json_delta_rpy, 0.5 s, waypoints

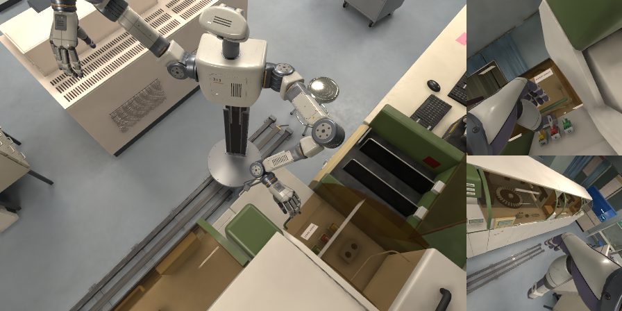R 352 -400 1723, 0 0 -100, 100 0 0, 96, tips 15 -12 123, 21 106 124, 4 106 125, -13 107 122, -28 104 102. L 597 335 1213, 55 49 -68, -38 -57 -73, 29, tips 15 -25 124, 21 -69 125, 4 -69 125, -12 -70 122, -28 -71 109. Base. Camera 886 158 2374, -40 -8 -91, -17 99 -1

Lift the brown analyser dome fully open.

{"right": {"position": {"x": 0.4, "y": 0.2, "z": 0.0}}, "left": {"position": {"x": 13.0, "y": 10.6, "z": -13.1}, "grip": 0.15, "thumb": {"thumb_x": 0.1, "thumb_y": -7.0, "thumb_z": 0.1}, "index": {"index_x": 0.0, "index_y": 9.3, "index_z": 0.1}, "middle": {"middle_x": 0.0, "middle_y": 9.3, "middle_z": 0.1}, "ring": {"ring_x": 0.0, "ring_y": 9.4, "ring_z": 0.0}, "little": {"little_x": -0.1, "little_y": 8.9, "little_z": 0.0}}}
